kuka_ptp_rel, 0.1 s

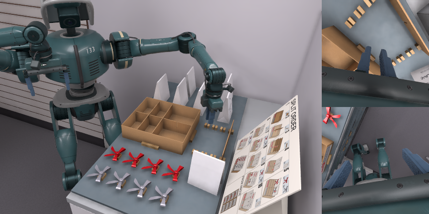R joints 129 39 -93 114 -53 97 -103, 330 -123 307, 0 0 -100, 0 -100 0, 110. L joints 114 65 -121 77 -78 84 88, 486 477 120, 0 0 -100, 98 -18 0, 20. Torso joints 333. Base. Camera 1239 -61 778, -77 32 -55, 37 93 1

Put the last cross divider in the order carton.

R: PTP_REL {A1 -0.01, A2 0.05, A3 0.00, A4 0.02, A5 -0.01, A6 0.00, A7 -0.03}
L: PTP_REL {A1 -1.33, A2 -1.89, A3 0.17, A4 -5.21, A5 0.86, A6 0.00, A7 6.23}
